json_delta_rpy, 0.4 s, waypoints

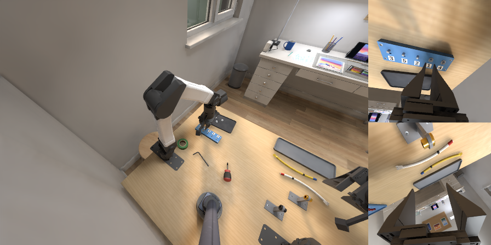R 319 -328 123, 61 19 -77, 6 95 29, 75. L 315 230 33, 22 1 -98, -3 100 0, 17. Camera -101 48 639, 48 39 -78, 63 -78 0

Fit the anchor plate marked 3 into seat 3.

{"left": {"position": {"x": 28.1, "y": -2.9, "z": 10.0}, "rotation": {"roll": 0.1, "pitch": -3.9, "yaw": 13.5}}}
